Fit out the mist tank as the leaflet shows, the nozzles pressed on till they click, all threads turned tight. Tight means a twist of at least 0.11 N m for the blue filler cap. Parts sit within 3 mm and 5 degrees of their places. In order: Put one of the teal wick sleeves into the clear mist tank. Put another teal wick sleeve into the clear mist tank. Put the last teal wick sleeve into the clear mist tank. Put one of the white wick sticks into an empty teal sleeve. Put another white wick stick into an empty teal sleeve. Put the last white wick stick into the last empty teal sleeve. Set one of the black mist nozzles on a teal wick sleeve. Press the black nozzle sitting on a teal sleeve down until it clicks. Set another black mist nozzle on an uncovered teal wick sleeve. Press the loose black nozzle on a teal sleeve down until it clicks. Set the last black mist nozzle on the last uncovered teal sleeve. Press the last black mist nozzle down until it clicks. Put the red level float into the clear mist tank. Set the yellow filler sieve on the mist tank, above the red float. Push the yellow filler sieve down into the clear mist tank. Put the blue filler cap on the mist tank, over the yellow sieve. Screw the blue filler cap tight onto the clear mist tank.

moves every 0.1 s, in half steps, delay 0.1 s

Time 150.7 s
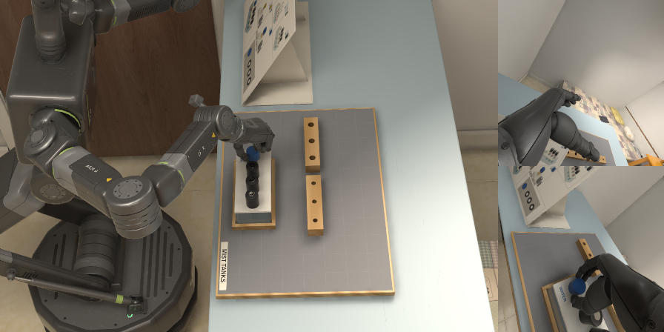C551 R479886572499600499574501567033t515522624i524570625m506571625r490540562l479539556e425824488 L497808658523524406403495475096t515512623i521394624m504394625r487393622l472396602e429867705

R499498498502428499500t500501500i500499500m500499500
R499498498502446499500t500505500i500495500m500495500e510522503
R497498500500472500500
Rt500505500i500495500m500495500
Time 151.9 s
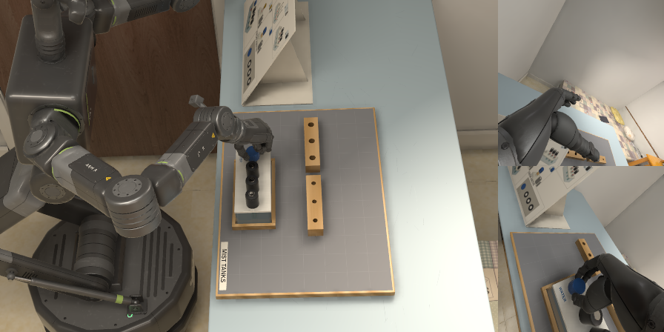C551 R479886572500600500583500556024t514527624i524566626m506565625r490540562l479540556e425823488 L497808658523524406403495475096t515512623i521394624m504394625r487393622l472396602e429867705

R500498500500594500500r500500497l501501498
R498498501500604500500l500500498
R498498501500612500500r500500497l500500498e557474592
R498498501500616500500
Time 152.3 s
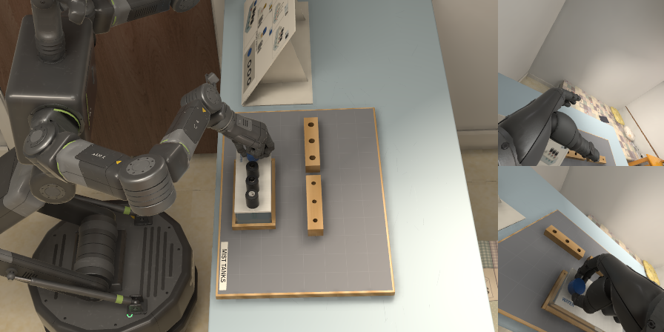C551 R479886572500600501599500490024t514526624i524566625m506565625r491540559l479540554e432819497 L497808658523524406403495475096t515512623i521394624m504394625r487393622l472396602e429867705

R500498500498614501500t504517495i498492498r499501498l500501498e551486605
R498498501498600501500
R498498501498578501500
R497500500500546500500r500501499l500501499
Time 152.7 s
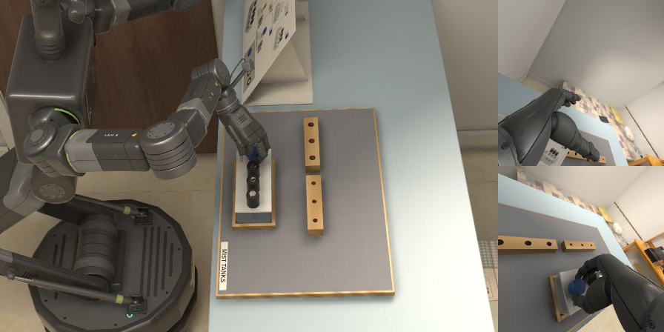C551 R479886572500600500566500425024t514527624i524566626m506565625r490541557l479541552e441816516 L497808658523524406403495475096t515512623i521394624m504394625r487393622l472396602e429867705

Rt503513497i499493498m500495498
Rt501504499i500498499m500498499
R499500498501494502500t500499500i500501500m500501500r500499501l500499501
R499500498501472502500t500499500i500501500m500501500e491494482
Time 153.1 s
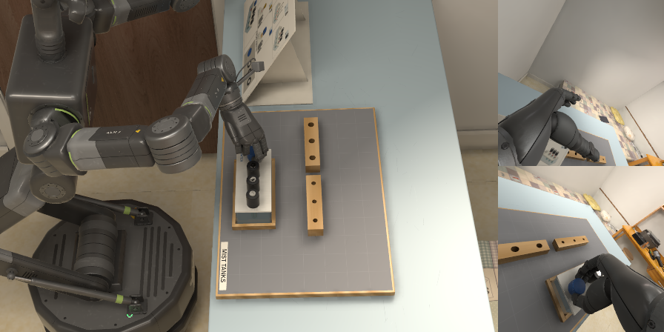C551 R479886572501600500556500417025t514526624i524567625m506565625r490542556l478542551e443817521 L497808658523524406403495475096t515512623i521394624m504394625r487393622l472396602e429867705

R499498498500444500500t500498500i500502500m500502500
R499498498500416500500t500498500i500502500m500503500
R498498497500396500500t500498500i500503500m500503500e458504414
R498498497500386500500
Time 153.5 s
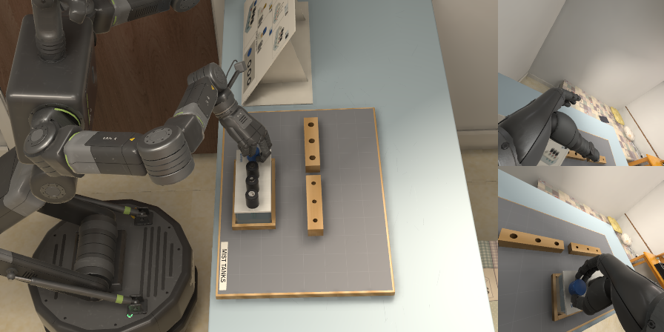C551 R479886573500600500587500450031t514523624i524569625m506568625r490540557l478541552e440816513 L497808658523524406403495475096t515512623i521394624m504394625r487393622l472396602e429867705

R496498498500386500500
R497498500503390500500t500501500i500501500m500501500r500500503l500500502e446526418
R499498498503398500500t501501500r500499504l500500503e452516439
R499496498502408499500l500500504
